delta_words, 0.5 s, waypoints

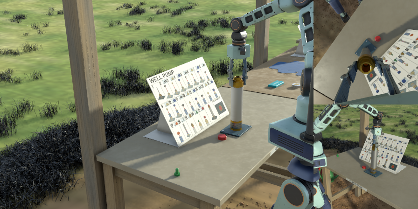R 375 591 1862, 0 100 -1, -95 -1 -31, 58. Base. Camera 1656, -2 35 94, 100 4 0

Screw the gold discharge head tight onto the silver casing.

R left 1 down 1 cw 57 tipright 1 close 10 B500500500
